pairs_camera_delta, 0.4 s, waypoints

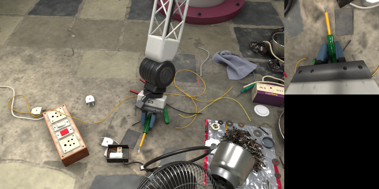R 22 98 858, -15 93 32, -96 -22 19, 22. Camera 746, -1 -65 -76

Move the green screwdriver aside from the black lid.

position x=-2 y=+0 z=+3 rotation rx=-0.4 ry=-3.3 rz=-3.9 grip=-6
